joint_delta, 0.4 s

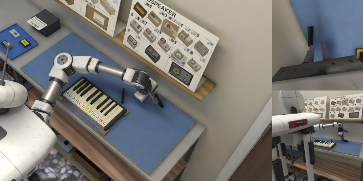R joints -28 103 80 99 95 87 21, 781 -212 63, 37 -7 -93, -93 5 -37, 24. Torso joints 447. Base. Camera -78 -715 1480, 48 33 -81, 65 -76 7

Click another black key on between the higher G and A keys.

R525480508450528430700500 B500500500
